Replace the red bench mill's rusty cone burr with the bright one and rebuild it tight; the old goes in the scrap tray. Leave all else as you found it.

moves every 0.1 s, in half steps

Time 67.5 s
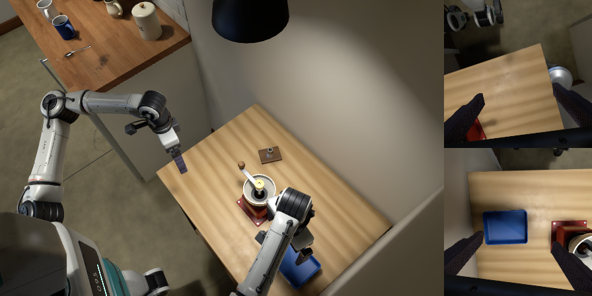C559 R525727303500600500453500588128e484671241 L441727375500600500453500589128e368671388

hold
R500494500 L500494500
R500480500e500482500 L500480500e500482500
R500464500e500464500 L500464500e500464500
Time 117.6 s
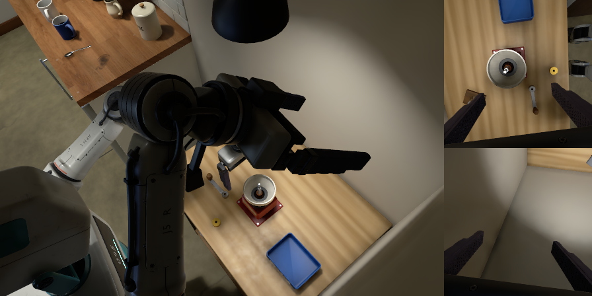C559 R532599309574562526454518587128e470612241 L501714349500600500423500437123e428652368

L550554487
L532590493e526538485
L518600497
L509590499
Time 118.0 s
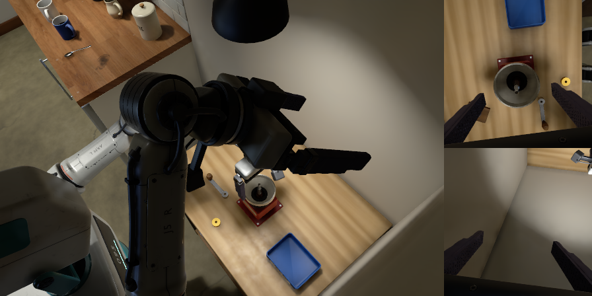C559 R533599309574562527454518587128e470612241 L509730347500600500423500437123e436660362

L504576499
L502552501
L500524500
hold
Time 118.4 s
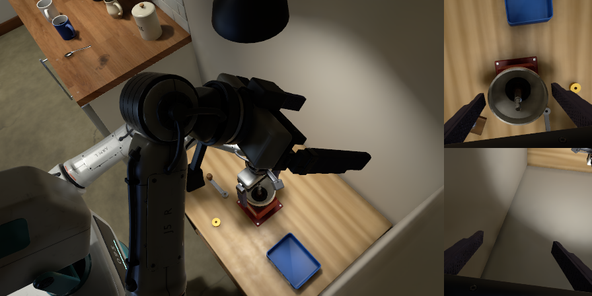C559 R533599309574562527454518587128e470612241 L509742346500600500423500437123e436666363

hold
L500498500500500500476
hold
hold
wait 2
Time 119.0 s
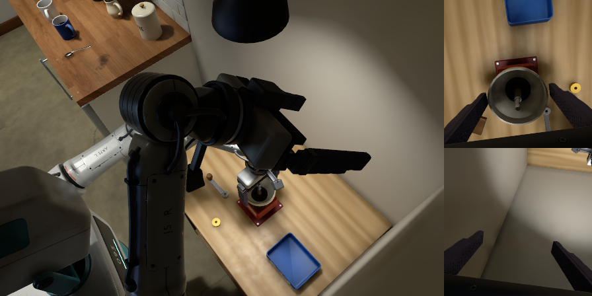C559 R533599309574562527454518587128e470612241 L509741346500600500423500437104e436666363

hold
L500500500500500500494
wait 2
L500480500
L500456500
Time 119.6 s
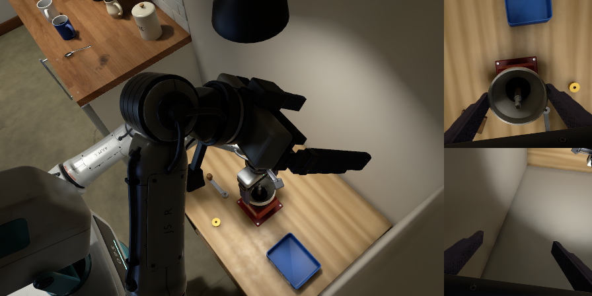C559 R533599309574562527454518587128e470612241 L509739346500600500423500437103e436665363

L499436502
L500424500
L500420500
L501420498
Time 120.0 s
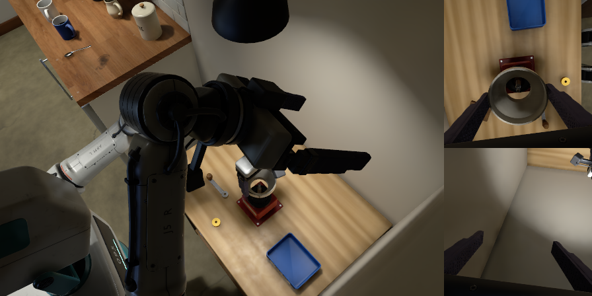C559 R533599309574562527454518587128e470612241 L509722347500600500423500437103e435658362

L501422498
L496426505
L480444536
L464468566
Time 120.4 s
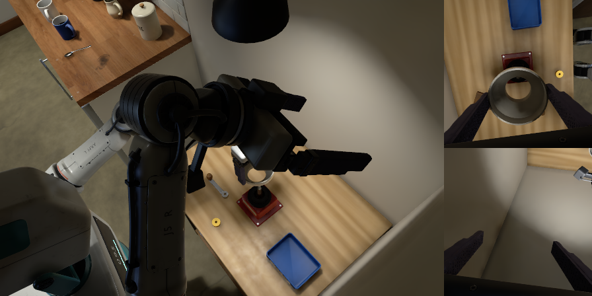C559 R533599309574562527454518587128e470612241 L506708352500600500423500437103e434652360

L456500585
L454528586
L458552579e454516559
L463566570e459522550
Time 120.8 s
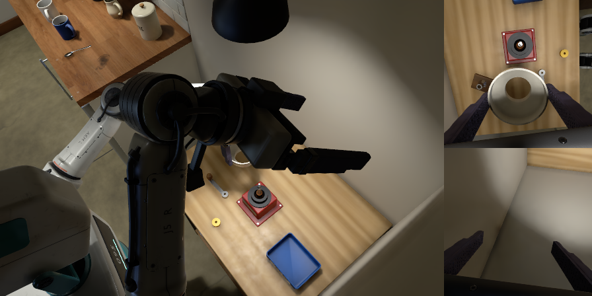C559 R533599309574562527454518587128e470612241 L497716370500600500423500437103e423653374

L469578559
L473586550
L479592539
L484598531
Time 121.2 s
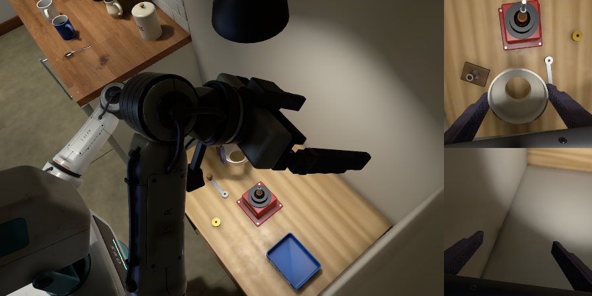C559 R533599309574562527454518587128e470612241 L492736380500600500423500437103e417661382

L487600521
L491598514
L495584509
L499566504
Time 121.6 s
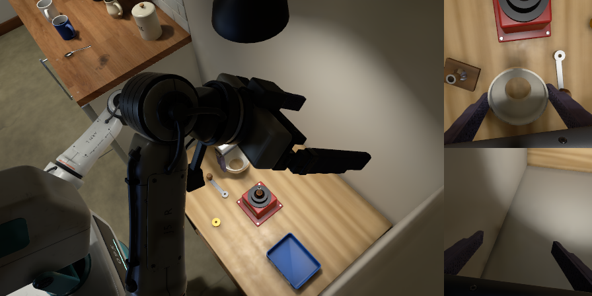C559 R533599309574562527454518587128e470612241 L490756383500600500423500437103e416672385

L500546500
L500530500
L500514500
hold
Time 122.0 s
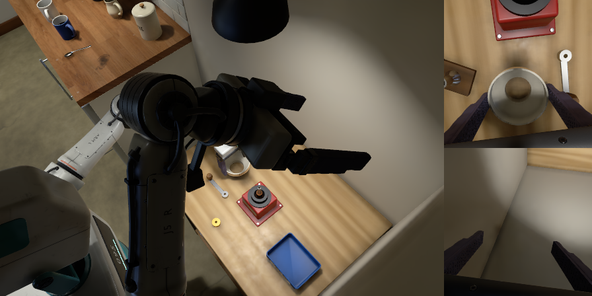C559 R533599309574562527454518587128e470612241 L490762383500600500423500437103e417675385

hold
L500500500500500500521
hold
hold
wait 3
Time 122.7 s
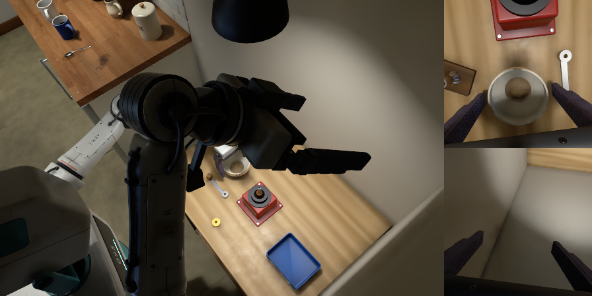C559 R533599309574562527454518587128e470612241 L490762383500600500423500437124e417675385

L500496500
L503474499e501482498
L504446495500500500460e499466497
L506420487500500500460
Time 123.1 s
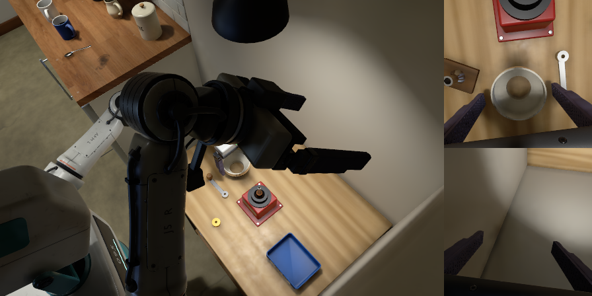C559 R533599309574562527454518587128e470612241 L490756383500600500423500437124e417672385

L512410475500500500460
L522414457
L531428441500500500460
L541450425500500500471
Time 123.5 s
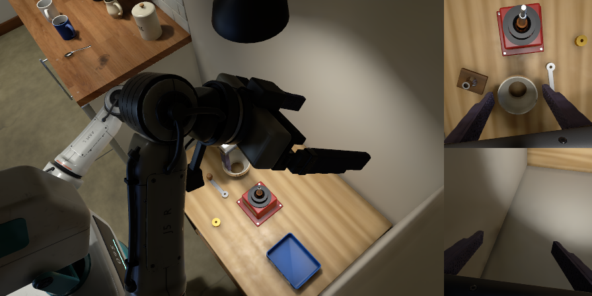C559 R532599309574562527454518587128e470612241 L495737374501600500423501437083e420663381

L546476414
L547500412
L546522414
L541540425
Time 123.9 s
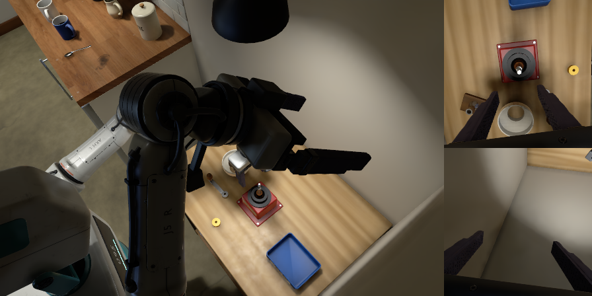C559 R533599309574562526454518587128e470612241 L505736354500600500423500437072e431663369

L531554443
L518558470
L505554491
L500540500
